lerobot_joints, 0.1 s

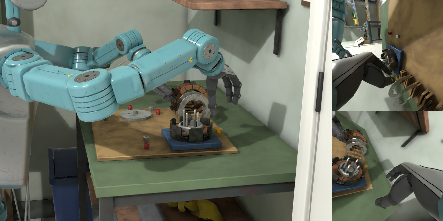R joints 116 80 -82 91 104 -62 -17, 585 -437 157, 15 7 -99, 88 44 17, 70, tips 15 4 124, 21 89 125, 4 89 125. L joints 90 -1 -64 89 56 -64 -49, 571 -172 109, 70 -20 -68, 38 92 11, 0, tips 15 -36 124, 16 -59 125, 7 -44 74. Torso joints 138. Base. Camera -154 -1614 561, 42 86 -29, 90 -44 1
{"right_j1.pos": 116.0, "right_j2.pos": 80.4, "right_j3.pos": -81.6, "right_j4.pos": 91.0, "right_j5.pos": 104.3, "right_j6.pos": -61.8, "right_j7.pos": -16.8, "right_grip.pos": 73, "right_thumb_x.pos": 14.8, "right_thumb_y.pos": 4.1, "right_thumb_z.pos": 124.4, "right_index_x.pos": 21.5, "right_index_y.pos": 89.2, "right_index_z.pos": 125.2, "right_middle_x.pos": 4.1, "right_middle_y.pos": 89.0, "right_middle_z.pos": 125.3, "left_j1.pos": 90.3, "left_j2.pos": -1.0, "left_j3.pos": -63.9, "left_j4.pos": 88.6, "left_j5.pos": 56.2, "left_j6.pos": -64.3, "left_j7.pos": -49.3, "left_grip.pos": 0, "left_thumb_x.pos": 15.4, "left_thumb_y.pos": -35.8, "left_thumb_z.pos": 124.1, "left_index_x.pos": 16.2, "left_index_y.pos": -58.6, "left_index_z.pos": 125.4, "left_middle_x.pos": 6.5, "left_middle_y.pos": -43.6, "left_middle_z.pos": 74.0, "t1.pos": 138.3, "forward.pos": 0.0, "left.pos": 0.0, "turn_left.pos": 0.0}

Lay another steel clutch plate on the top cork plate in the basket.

{"right_j1.pos": 116.0, "right_j2.pos": 80.4, "right_j3.pos": -81.6, "right_j4.pos": 91.1, "right_j5.pos": 104.3, "right_j6.pos": -61.8, "right_j7.pos": -16.7, "right_grip.pos": 74, "right_thumb_x.pos": 14.8, "right_thumb_y.pos": 3.5, "right_thumb_z.pos": 124.3, "right_index_x.pos": 21.4, "right_index_y.pos": 89.4, "right_index_z.pos": 125.1, "right_middle_x.pos": 4.0, "right_middle_y.pos": 88.6, "right_middle_z.pos": 125.3, "left_j1.pos": 90.2, "left_j2.pos": -1.5, "left_j3.pos": -62.0, "left_j4.pos": 86.9, "left_j5.pos": 56.7, "left_j6.pos": -65.4, "left_j7.pos": -42.9, "left_grip.pos": 1, "left_thumb_x.pos": 15.5, "left_thumb_y.pos": -35.5, "left_thumb_z.pos": 124.2, "left_index_x.pos": 16.2, "left_index_y.pos": -58.7, "left_index_z.pos": 125.5, "left_middle_x.pos": 6.5, "left_middle_y.pos": -43.5, "left_middle_z.pos": 74.0, "t1.pos": 138.6, "forward.pos": -0.2, "left.pos": 0.0, "turn_left.pos": 0.0}
